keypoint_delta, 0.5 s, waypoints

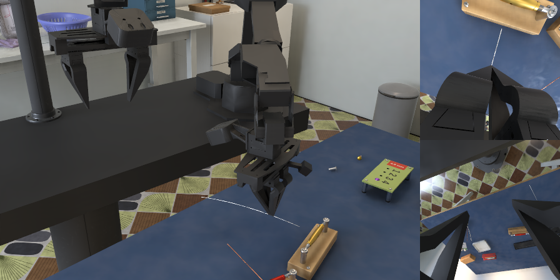R -154 226 597, -3 100 -2, 82 4 57, 66. L 101 413 569, 3 100 -2, -57 0 -82, 0. Camera 1268, 0 45 89, 100 0 0

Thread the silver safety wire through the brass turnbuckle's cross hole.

R500500500 L506500496
